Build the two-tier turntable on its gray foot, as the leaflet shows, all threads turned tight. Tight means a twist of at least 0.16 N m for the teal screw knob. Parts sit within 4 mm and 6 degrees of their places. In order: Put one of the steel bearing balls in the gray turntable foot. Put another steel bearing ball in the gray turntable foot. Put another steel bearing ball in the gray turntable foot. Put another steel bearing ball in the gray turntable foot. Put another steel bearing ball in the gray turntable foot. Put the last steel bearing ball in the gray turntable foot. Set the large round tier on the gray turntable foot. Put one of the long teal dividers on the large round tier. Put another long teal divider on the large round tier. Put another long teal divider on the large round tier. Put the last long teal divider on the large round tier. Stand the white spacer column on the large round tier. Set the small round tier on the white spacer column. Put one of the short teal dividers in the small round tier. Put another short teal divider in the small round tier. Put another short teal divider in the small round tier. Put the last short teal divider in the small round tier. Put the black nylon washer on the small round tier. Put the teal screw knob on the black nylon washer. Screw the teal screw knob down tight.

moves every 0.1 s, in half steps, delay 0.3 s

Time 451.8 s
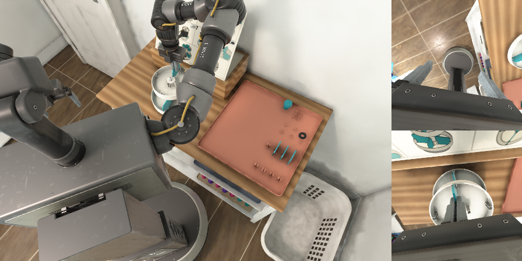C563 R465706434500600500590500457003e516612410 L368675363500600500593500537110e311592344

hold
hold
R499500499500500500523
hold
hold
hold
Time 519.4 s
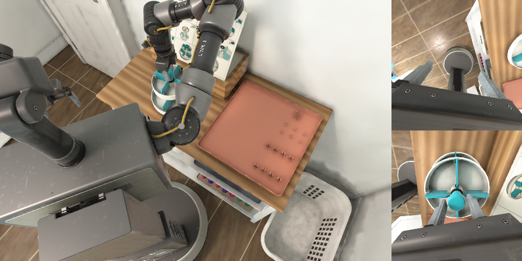C563 R459700422500600500503500600048e514606409 L368675363500600500593500537110e311592344

R500500500500416500500e506514503
R500500500500462500500
hold
hold
R499500499500500500500
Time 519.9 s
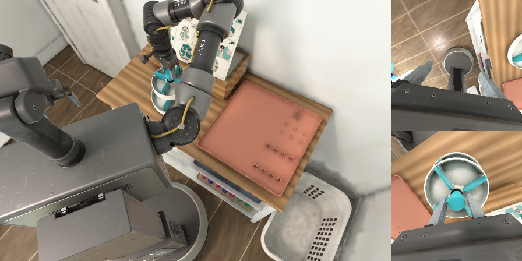C563 R459700422500600500427500568048e513606409 L368675363500600500593500536110e311592344

hold
R500500500500500500460
R501500499500500500460
R501500499500500500460
R500498500500500500463
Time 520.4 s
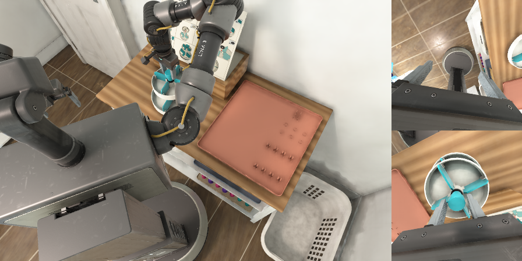C563 R459700422500600500424500565048e514606409 L368675363500600500593500537110e311592344

hold
hold
R500498500500524500500
R500498500500568500500
R500498500500596500500
R500500500500604500500
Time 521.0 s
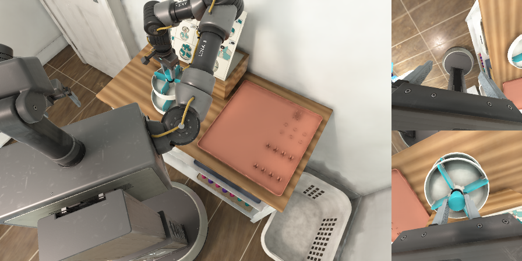C563 R459700422500600500426500567036e514607409 L368675363500600500593500537110e311592344

R500498500500608500500e501504501
R500498500500608500500
R500498500500606500500
R500498500500606500500e500502500
R500498500500606500500
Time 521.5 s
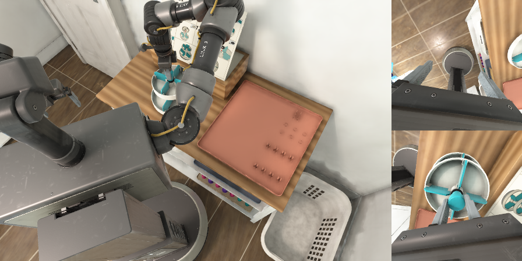C563 R459700422500600500508500600036e514609410 L368675363500600500593500537110e311592344

R500498500500606500500
R500498500500606500500e500502500
R500498500500606500500
R500500500500606500500
R500500500500606500500
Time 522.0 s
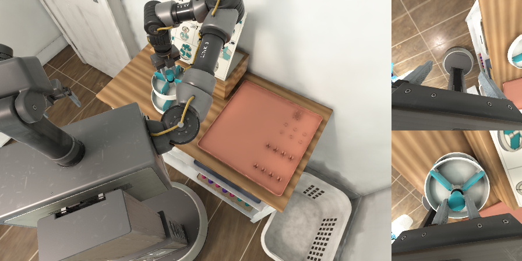C563 R459700422500600500588500547036e515610410 L368675363500600500593500536110e311592344

R500498500500604500500e500500500
R500498500500606500500e497488497
R500498500500608500500e493482495
R500498500500604500500
R500498500500604500500
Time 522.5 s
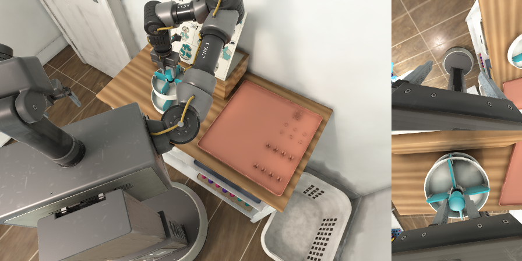C563 R459700422500600500587500450036e515612410 L368675363500600500593500537110e311592344

R500498500500608500500e499502501
R500498500500608500500
R501500499500606500500
R501500499500606500500e500502500
R501500499500608500500
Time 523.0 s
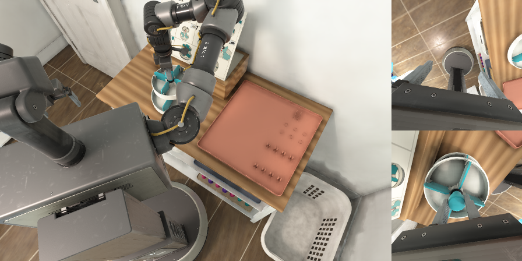C563 R459700422500600500505500400036e515610410 L368675363500600500593500537110e311592344

R500500500500606500500
R500498500500606500500
R500498500500582500500e500500500
R500498500500540500500
hold
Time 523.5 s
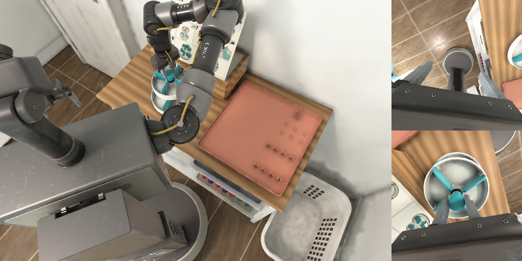C563 R459700422500600500418500443036e515612411 L368675363500600500593500537110e311592344

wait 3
R501498499
hold
R501496499
hold
hold
R501496499500500500512
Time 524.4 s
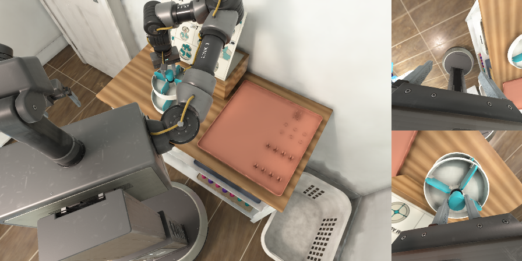C563 R459700422500600500405500467036e515612410 L368675363500600500593500537110e311592344

hold
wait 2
R500500500500476500500
R499502501500432500500
R500500500500404500500e499494499
R500500500500396500500
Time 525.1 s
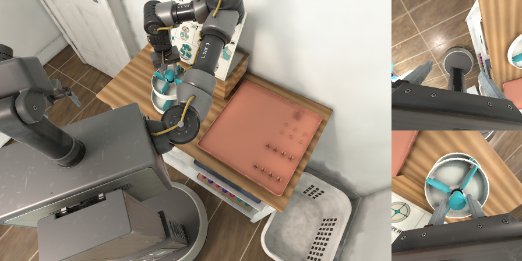C563 R459700422500600500406500465048e516612410 L368675363500600500593500537110e311592344

R500500500500392500500
R499500499500394500500e496492498
R500500500500394500500
R500500500500394500500
R500498500500392500500e499494499
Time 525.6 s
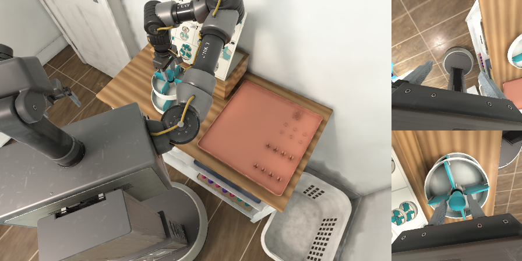C563 R459700422500600500470500404048e515611410 L368675363500600500593500536110e311592344

R501498499500394500500
R500500500500394500500
R500500500500394500500e496492498
R500500500500394500500
R500500500500394500500
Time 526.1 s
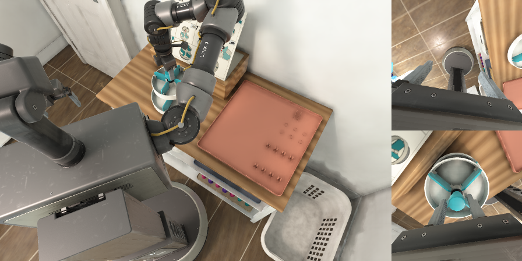C563 R459700422500600500565500424048e515610410 L368675363500600500593500537110e311592344

R499500499500394500500e496492498
R500498500501394501500
R500498500501394501500
R500500500500392500500e496492498
R501500499500394500500
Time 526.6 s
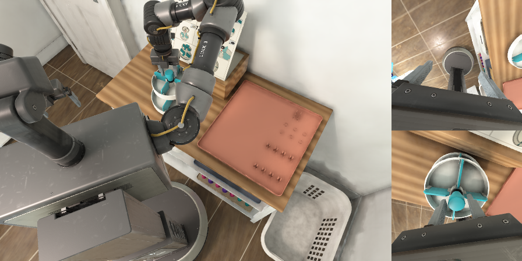C563 R459700422500600499600500503048e514608409 L368675363500600500593500536110e311592344

R500500500500392500500
R500500500500392500500e496492498
R500500500500394500500
R500498500500394500500
R500500500500394500500
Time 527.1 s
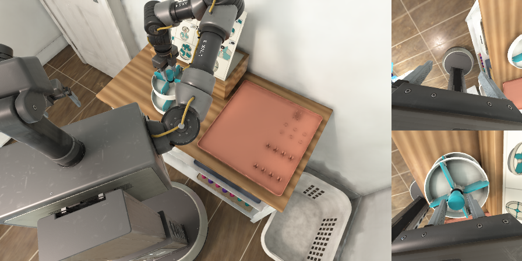C563 R459700422500600500550500586048e514606409 L368675363500600500593500537110e311592344

R500500500500394500500
R499500499500394500500e504508502
R499500499500418500500
R501500499500460500500
hold
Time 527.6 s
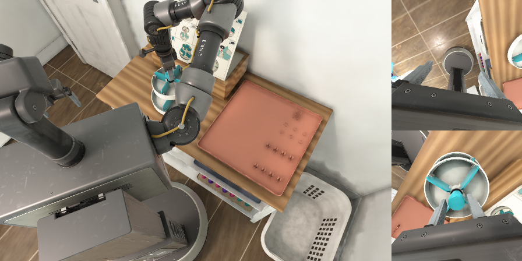C563 R459700422500600500454500589048e513605409 L368675363500600500593500537110e311592344

hold
hold
hold
hold
R500500500
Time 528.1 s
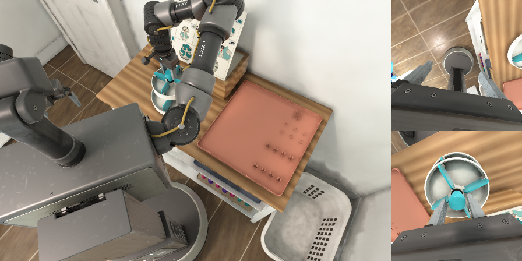C563 R459700422500600500424500565048e514606409 L368675363500600500593500537110e311592344

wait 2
R500500500500500500460
R500500500500500500460
R500500500500500500460
R500500500500500500490
R500500500500524500490
R500500500500568500490
R500500500500596500500
R500500500500604500500e501504501
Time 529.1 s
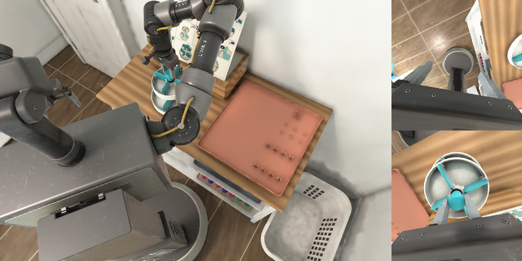C563 R459700422500600500426500567036e514607409 L368675363500600500593500537110e311592344

R500500500500606500500
R500500500500606500500
R500500500500606500500e501504501
R500500500500606500500
R500500500500606500500
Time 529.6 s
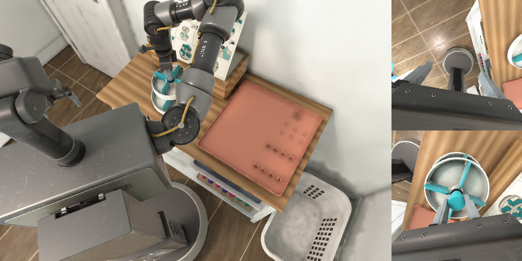C563 R459700422500600500498500600036e514608409 L368675363500600500593500537110e311592344

R500500500500606500500e503504500
R500500500500606500500
R500500500500606500500
R501500501500606500500e501504501
R501500501500606500500
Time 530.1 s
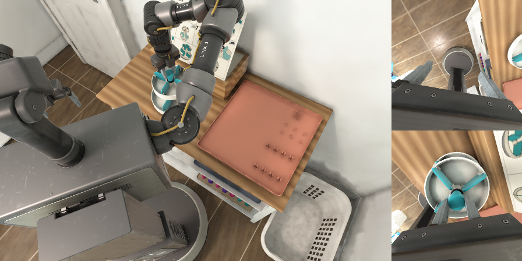C563 R459700422500600500583500555036e515610410 L368675363500600500593500536110e311592344

R501500501500608500500
R501500501500606500500e500504500
R501500501500606500500e497492497
R501500501500606500500e493482495
R501500501500606500500
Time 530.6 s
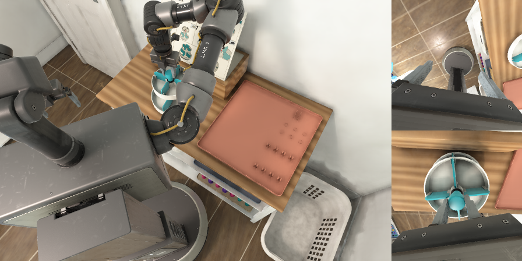C563 R459700422500600500591500460036e515612410 L368675363500600500593500537110e311592344

R503500500500608500500
R503500500500608500500e500502500
R503500500499606499500
R503500500499606499500
R503500500500606500500
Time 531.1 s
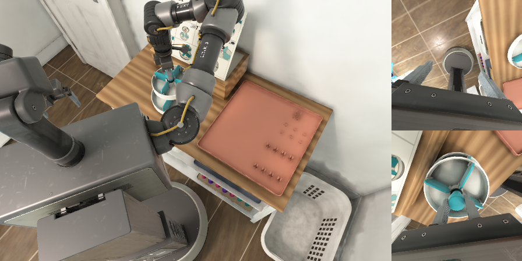C563 R459700422500600500515500401036e515610410 L368675363500600500593500537110e311592344

R501500499500606500500e500502500
R501500499499606499500
R501500499499582499500
R501500499500540500500
hold
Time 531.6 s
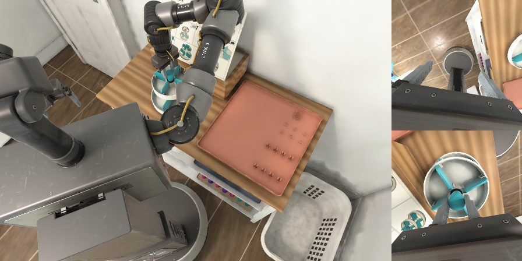C563 R459700422500600500418500443036e515612410 L368675363500600500593500537110e311592344

hold
R501500499500500500512
hold
hold
hold
R500500500500492500500
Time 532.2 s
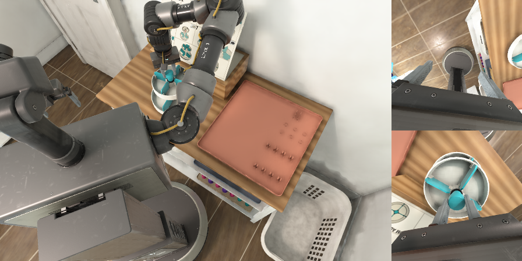C563 R459700422500600500405500468036e516612410 L368675363500600500593500537110e311592344

R500500500500454500500
R500500500500414500500e496490498
R500500500500398500500
R499498499500394500500
R499500499500394500500
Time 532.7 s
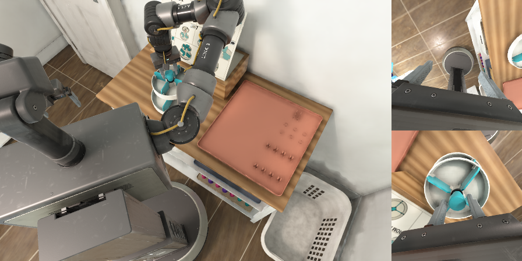C563 R459700422500600500415500447048e516612410 L368675363500600500593500536110e311592344

R500500500500392500500e497490497
R500500500500392500500
R500498500500394500500
R500498500500394500500
R500500500500394500500e496490498
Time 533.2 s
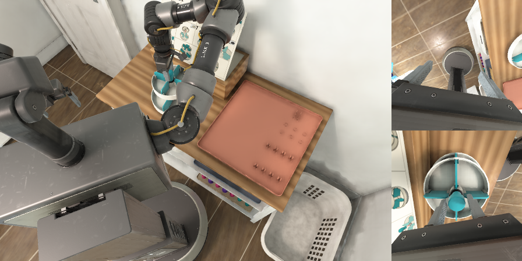C563 R459700422500600500490500401048e515610410 L368675363500600500593500536110e311592344

R500500500500392500500
R500500500500394500500
R499500499501394501500
R500500500501392501500e497490497
R500500500500394500500
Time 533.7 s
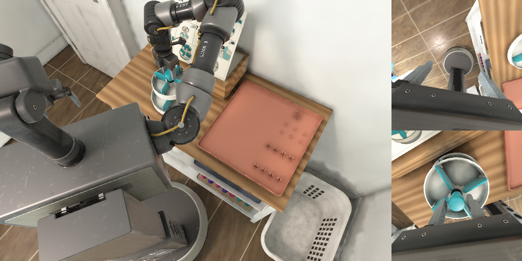C563 R459700422500600499579499438048e514609410 L368675363500600500593500537110e311592344

R500498500500396500500
R500500500500394500500
R500500500500394500500e497492497
R501500499500392500500
R500498500500394500500
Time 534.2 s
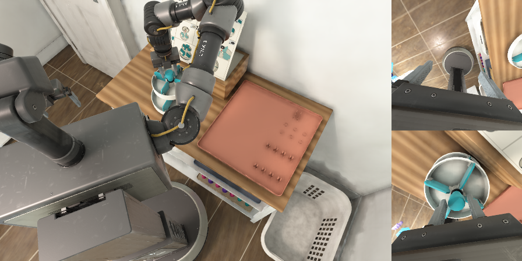C563 R459700422500600500594500533048e514607409 L368675363500600500593500537110e311592344

R500498500500394500500e496492498
R500500500500392500500
R500500500500394500500
R500500500500394500500e506510503
R500500500500394500500
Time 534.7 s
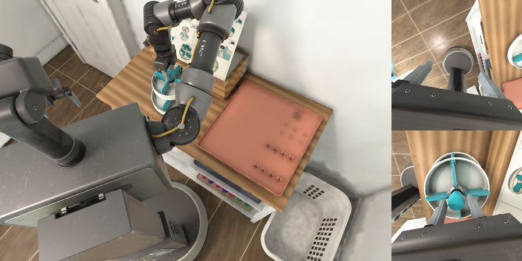C563 R459700422500600500522500597048e513606409 L368675363500600500593500536110e311592344

R501500499500402500500
R499500499499438501500
hold
R500500500500498500500
hold
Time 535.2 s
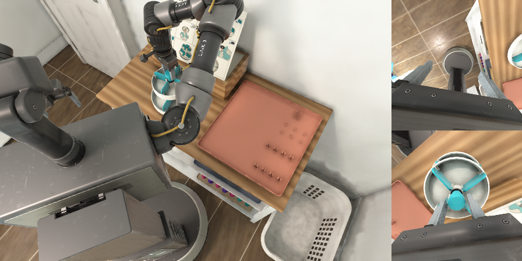C563 R459700422500600500427500568048e514607409 L368675363500600500593500537110e311592344

R500500500500500500460
R500500500500500500460
R500500500500500500460
R500500500500500500490
R500500500500508500490
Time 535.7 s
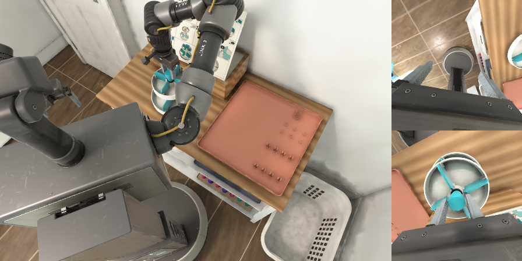C563 R459700422500600500424500565037e514607409 L368675363500600500593500536110e311592344

R500500500500546500490
R500500500500584500500
R500500500500602500500e500500500
R500500500500606500500
R500500500500606500500
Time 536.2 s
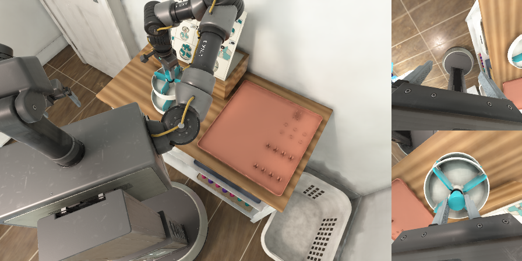C563 R459700422500600500450500587036e514608409 L368675363500600500593500536110e311592344

R500500500500606500500
R500500500500608500500e500502500
R500500500500608500500
R500500500500606500500
R500500500500606500500
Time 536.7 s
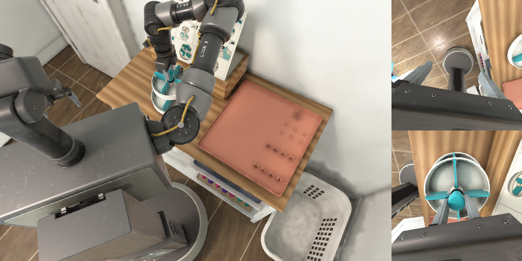C563 R459700422500600500537500593036e515609410 L368675363500600500593500536110e311592344

R500500500500606500500e499502501
R501500501500606500500
R501500501500606500500
R501500501500608500500
R501500501500608500500e500502500
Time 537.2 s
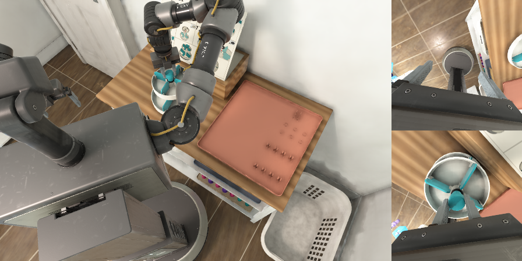C563 R459700422500600500598500519036e515610410 L368675363500600500593500537110e311592344

R501500501500606500500
R501500501500606500500
R501500501500606500500e499492499
R501500501500608500500e493480495
R503500500500606500500
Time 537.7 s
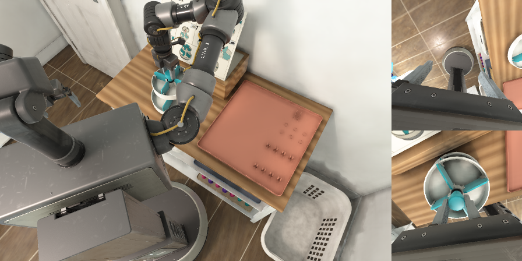C563 R459700422500600500568500427036e515612410 L368675363500600500593500536110e311592344

R503500500500606500500
R503500500500606500500e500502500
R503500500500606500500
R501500499500608500500
R501500499500608500500e501504501
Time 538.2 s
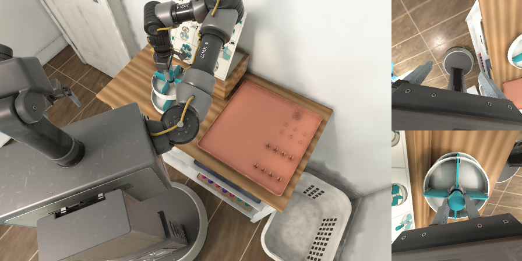C563 R459700422500600500475500403036e515611410 L368675363500600500593500537110e311592344

R501500499500598500500
R501500499500562500500
hold
hold
hold
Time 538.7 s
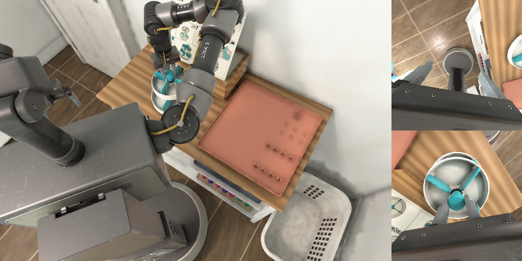C563 R459701422500600500407500464036e515612410 L368675363500600500593500537110e311592344

R501500499500500500512
hold
hold
hold
R500498500500476500500
R500498500500434500500
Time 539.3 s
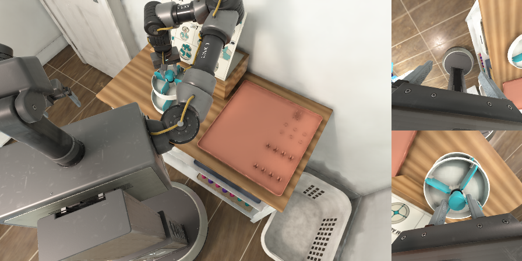C563 R459701422500600500405500468048e516612410 L368675363500600500593500536110e311592344

R500500500500406500500e497488497
R500500500500398500500
R499498499500396500500
R499500499500396500500
R500500500500396500500e494496500
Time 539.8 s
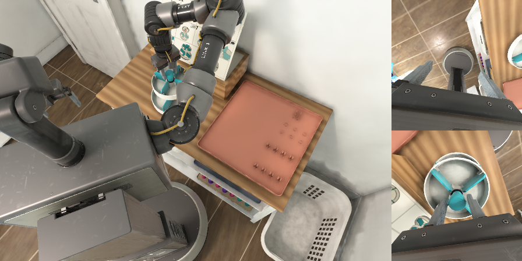C563 R459701422500600500427500432048e516611410 L368675363500600500593500536110e311592344

R500500500500396500500
R500500500500396500500
R500500500500398500500e496490498
R500500500500396500500
R500498500500398500500
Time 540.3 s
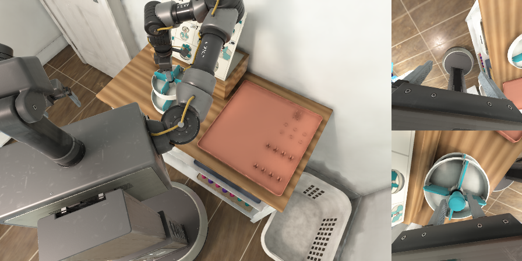C563 R459700422500600500516500401048e515610410 L368675363500600500593500536110e311592344

R500500500500396500500
R500500500501398501500e499490496
R500500500501396501500
R501498499500396500500
R499498499500394500500
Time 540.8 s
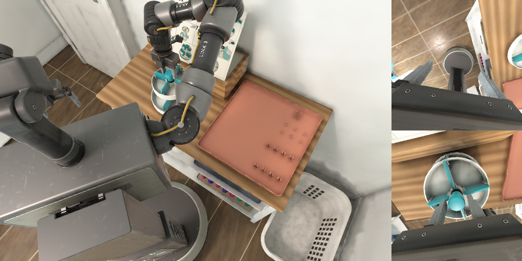C563 R459700422500600499591499458048e514609410 L368675363500600500593500537110e311592344

R500500500500396500500e496492498
R500500500500398500500
R500500500500398500500
R500500500500396500500e496492498
R500500500500396500500
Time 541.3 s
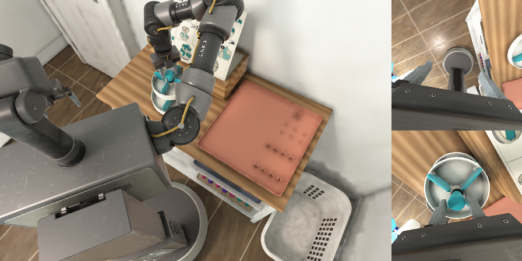C563 R459700422500600500585500553048e514607409 L368675363500600500593500537110e311592344

R499500499500396500500
R500500500500396500500e507510502
R500500500500420500500
R500500500500462500500
hold
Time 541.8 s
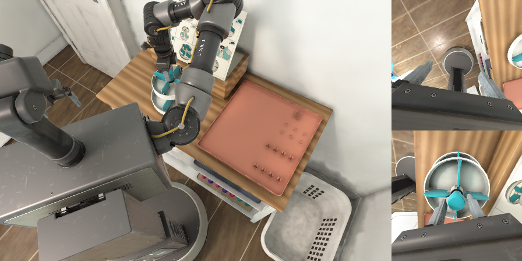C563 R459701422501600500504500600048e513605409 L368675363500600500593500537110e311592344

hold
R500500500500500500460
R501500499500500500460
R501500499500500500460
R500498500500500500461
